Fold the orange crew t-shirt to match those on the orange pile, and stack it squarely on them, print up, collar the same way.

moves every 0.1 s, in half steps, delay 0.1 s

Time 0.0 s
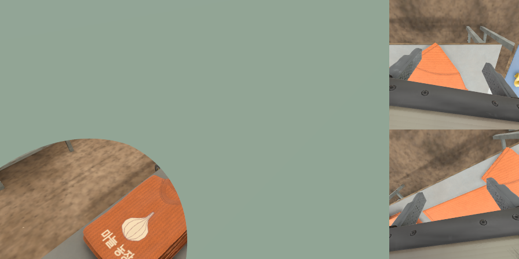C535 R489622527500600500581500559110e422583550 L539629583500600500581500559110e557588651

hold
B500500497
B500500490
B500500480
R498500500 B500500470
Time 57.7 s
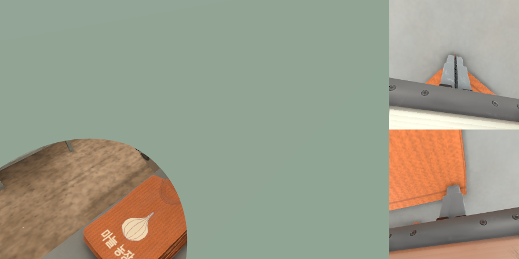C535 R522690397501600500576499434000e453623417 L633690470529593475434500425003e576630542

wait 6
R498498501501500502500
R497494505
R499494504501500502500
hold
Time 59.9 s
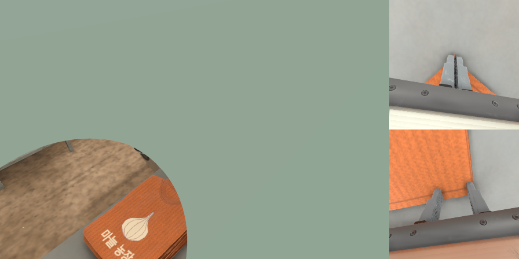C535 R521690399500600501576500434044e452623417 L633690470529593475434500425003e576630542

hold
hold
R500506500502500500493
hold
hold
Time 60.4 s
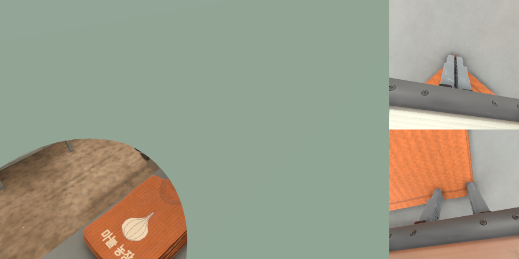C535 R521690399500600501575501434037e453623417 L633690470529593475434500425003e575630542

R500508500500500500493
Re501494502
R500506500500500500493
hold
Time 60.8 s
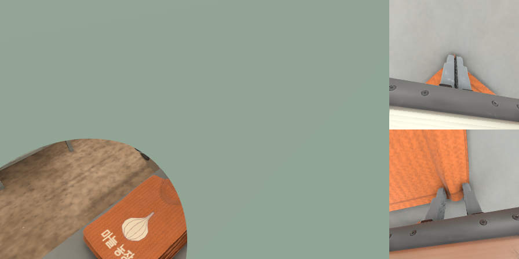C535 R521690399500600501575501434023e453622417 L633690470529593475434500425003e575630542

R500508500500500500493
hold
R500506500500500502493
hold
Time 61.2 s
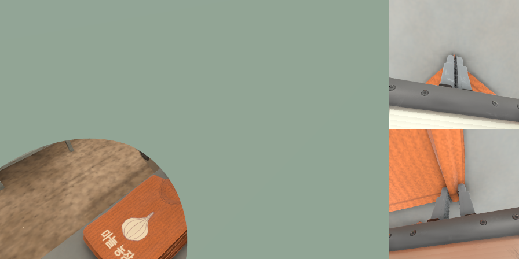C535 R521690399500600501575501434010e453622417 L633690470529593475434500425003e575630542

R500508500500500500497
hold
R500506498502500500497
hold
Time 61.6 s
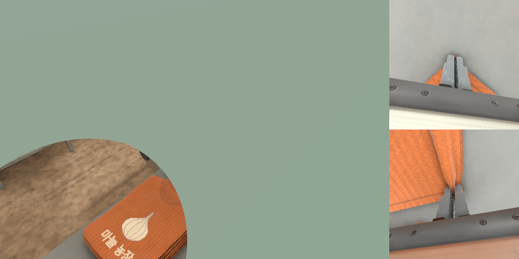C535 R521690399500600501575501434003e453622417 L633690470529593475434500425003e575630542

hold
R500508500
hold
R500508500500500500504
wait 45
R498500501498500500500 L497490503
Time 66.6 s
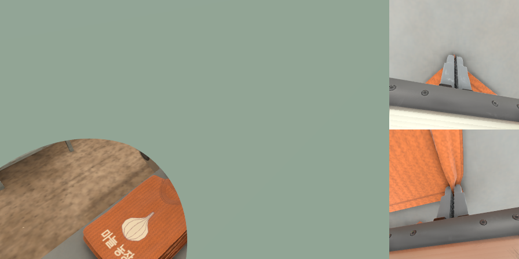C535 R521690399500600501575501434003e453622417 L633690470529593475434500425003e575630542

R497492503 L492474506
R495484505497498497500 L489456510498500500500
R493480504495498495500 L485448513496500499500
R493480504495500495500 L482444516
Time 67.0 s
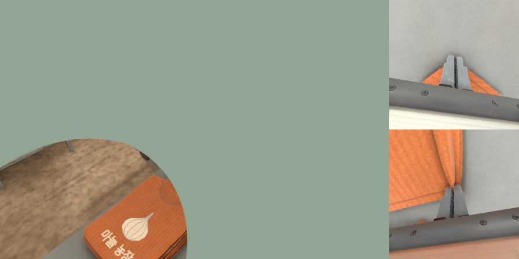C535 R520688400501600499576498435003e450620417 L631683472529592475434500425003e576625547

R494482507495500495500 L480444516499500498500
R492484506495500495500 L479446518497500497500
R492486506497500495500 L479448520497500497500e495460538
R492488506497500495500 L476448521497500497500
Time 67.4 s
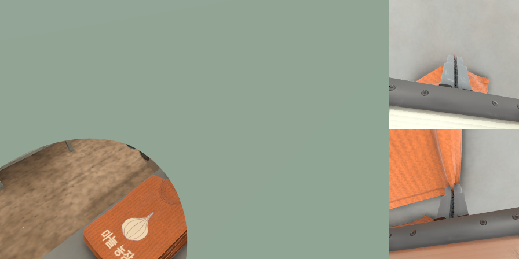C535 R518684401505600495575493435003e445618417 L627671475531591473434499425003e576616555

R492490506495500495500 L475450521499500498500
R492490508495500495500 L474452523499500498500
R492490508495500495500 L474454523497500497500
R490492508495500495500 L472456524497500497500
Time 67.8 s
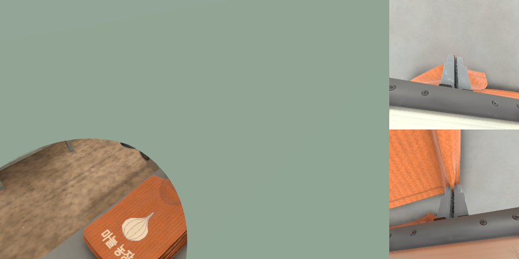C535 R517681403509599492575488435003e440617417 L621660480533590471434500425003e574609564

R490492508496500493500 L469458526497500497500
R490492508494500492500 L469460528499500498500
R490494508493500494500 L466462529499500498500
R489494510494500492500 L464464529497500497500
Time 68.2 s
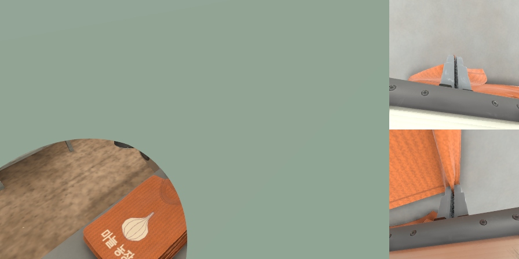C535 R515680404514598487574481436003e435616417 L614651486535588469434500425003e572605573

R487494509494500492500 L464466531497500497500
R490496508495500495500 L469474526499500498500
R494498507497500495500 L479484520e489488522
R497500503 L489494510
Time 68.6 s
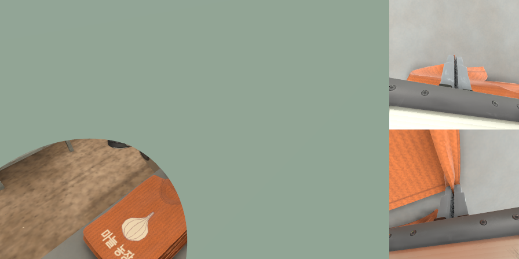C535 R512679406519597483573475437003e430616417 L607644492537587467434500425003e570603581

hold
L500500500
hold
hold
hold
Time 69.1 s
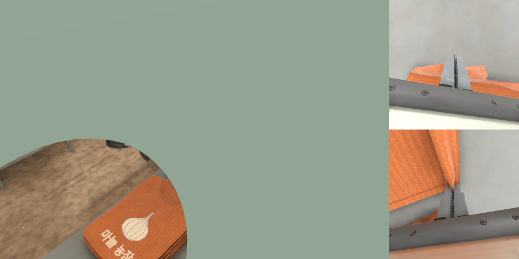C535 R512679407519597483573474437003e430616417 L606643493537587467434500425003e570602581

hold
R500500498 B499500500
R503500497 B498500500
R505500497 B497500500
R507500496 B496500500
R508500492 B494500500
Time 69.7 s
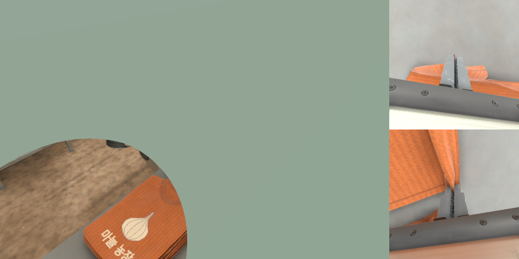C535 R512679407519597483573474437003e430616418 L606643494537587467434500425003e569602582

R511500490 B492500500
R513500489 B491500500
R515500487 B490500500
R518500486 B489500500
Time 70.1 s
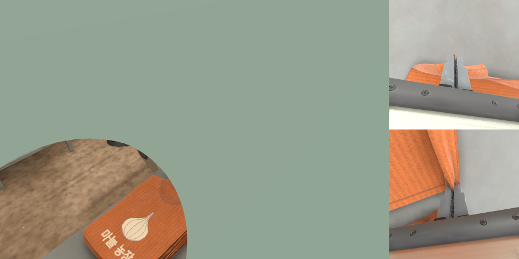C535 R512679407519597483573474437003e430616420 L603643496537587467434500425003e566602584

R518500484 B488500500
R521500482 B487500500
R521500480 B486500500
R523500481 B485500500
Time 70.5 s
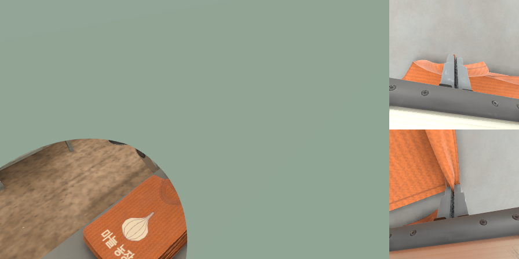C535 R512679406519597483573474437003e430617424 L598643500537587467434500425003e562602588

R523500481e528498503 B485500500
R524498479e528496505 B484500500
R524500479498500500500 B484500500
R524500479 B484500500
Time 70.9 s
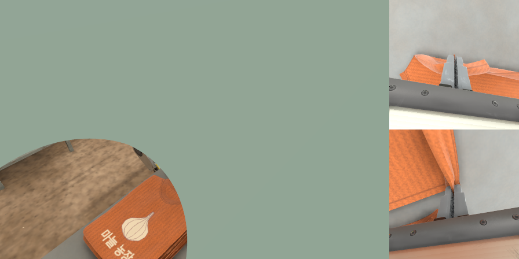C535 R512679407519597483573474437003e431617429 L593643505537587467434500424003e556602593

R526500477 B484500500
R525500479 B484500500
R523500481 B484500500
R524498479 B484500500
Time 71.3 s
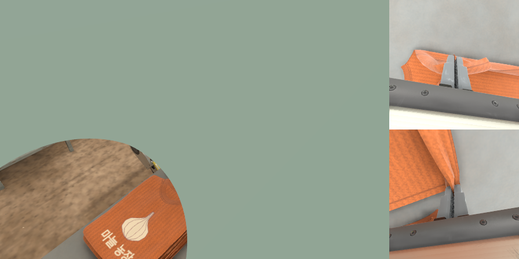C535 R512679406519597483573474437003e432618434 L588643509537587467434500424003e551602597

R523500481 B485500500
R521500482 B486500500
R519500482 B487500500
R518500484 B488500500
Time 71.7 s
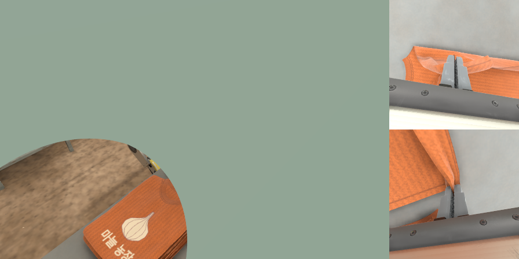C535 R512679406519597483573474437003e433620439 L583643513537587467434500425003e546602602

R518500486 B489500500
R515500487 B490500500
R513500489 B492500500
R511500490 B493500500
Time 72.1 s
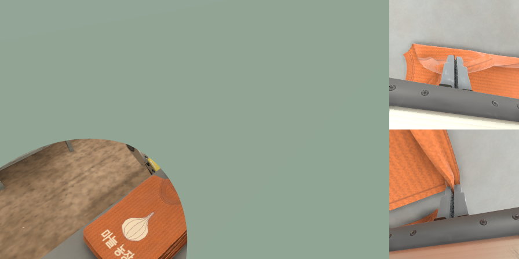C535 R512679407519597483573474437003e435622443 L579643516537587467434500425003e543602604

R508500492 B494500500
R505500495 B496500500
R505500497 B498500500
hold
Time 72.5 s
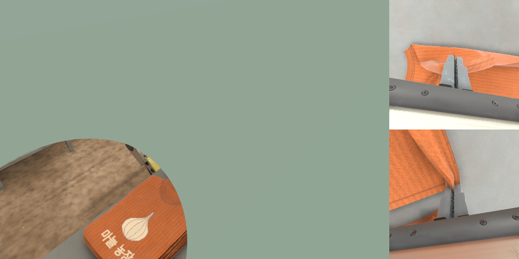C535 R512679407519597483573474437003e435623445 L578643518537587467434500425003e541602606

hold
hold
hold
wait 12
L513494491
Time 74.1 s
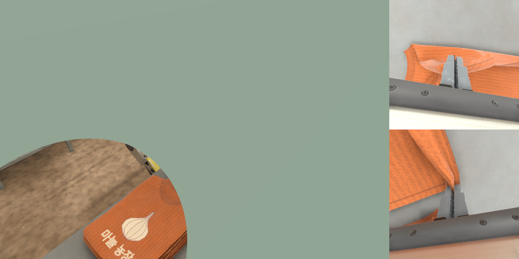C535 R512679407519597483573474437003e435623445 L578643518537587467434500425003e541602606

L525490479
L536488469
L543486465
L548488462
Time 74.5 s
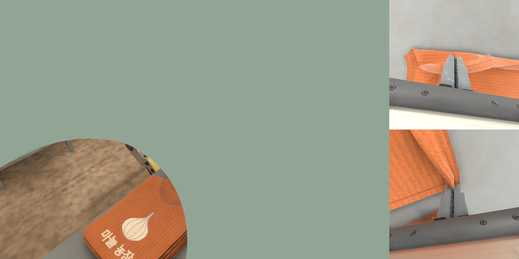C535 R512679407519597483573474437003e435623445 L584641513537587468434500425003e542602597

L550492463499500498500
L548496462
L548500462499500498500
L550504461499500498500
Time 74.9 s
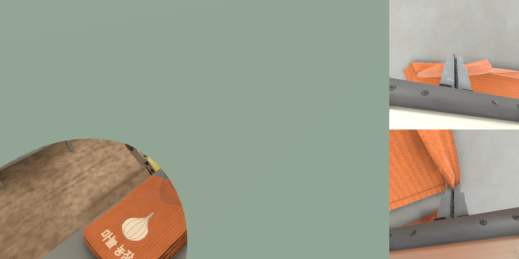C535 R512679407519597483573474437003e435623445 L595640504537587467434500425003e543605584

L552508461497500495500
L552512463
L550514464497500497500
L542522469497500495500
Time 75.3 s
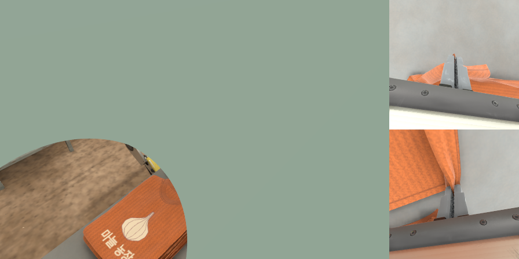C535 R512679407519597483573474437003e435623445 L606642496539586466434500425003e542612569

L539528476495500495500
L528530484495500495500
L517528490
L509516496499498498500
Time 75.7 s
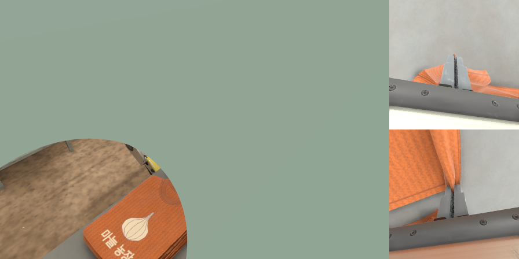C535 R512679407519597483573474437003e435623445 L613648491541583463434500425003e541618562

hold
hold
L500500500
hold
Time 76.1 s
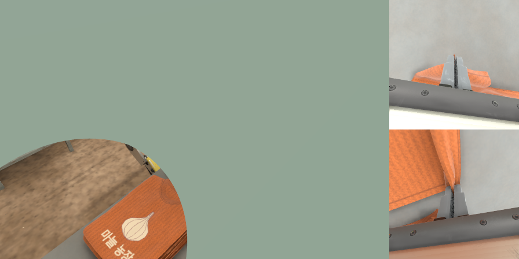C535 R512679407519597483573474437003e435623445 L614650490542583463434500425003e542618562

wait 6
L489498510
R500498500499500498500 L477500519
R497496503497500495500 L468500529498500500500
R495496503497500495500 L461504534e510466580
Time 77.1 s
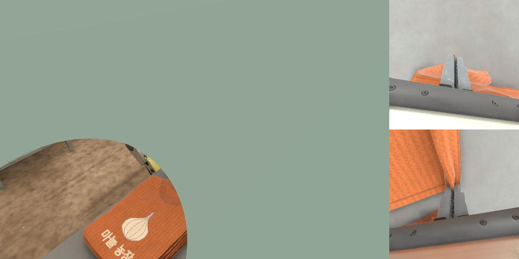C535 R512678407521596482573473437003e434622445 L610650493543583463435500424003e545614573

R497498503497500495500 L457506535498502500500
R498500501497502497500 L455508534
R495500503495502495500 L457508535499500498500
R495500503495500495500 L457508535499500498500
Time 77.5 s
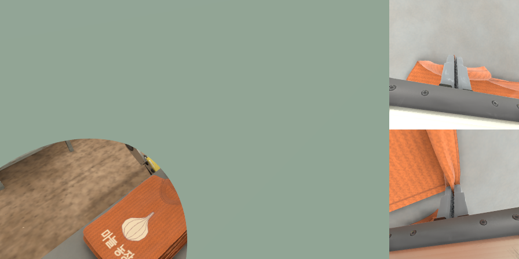C535 R511678407523595480571469437003e430621444 L601651501543582462434500425003e546608588

R493500504495500495500 L457510535
R494502507494500492500 L457514533499500498500
R493504504494500492500 L458516531
R492504506496500493500 L458518531499502498500e501512548
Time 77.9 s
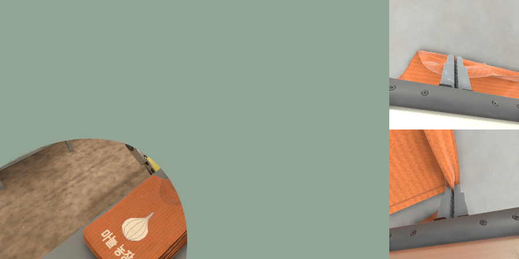C535 R510678409528593475570463439003e425620442 L592653509545580461434500425003e545607600

R492504506496500493500 L462520530497502497500e503518548
R492504506493500494500 L462522530497500497500e500516543
R492506506493500494500 L462526530497500497500e502524542
R492508506494500492500 L464530531497500497500e503528540
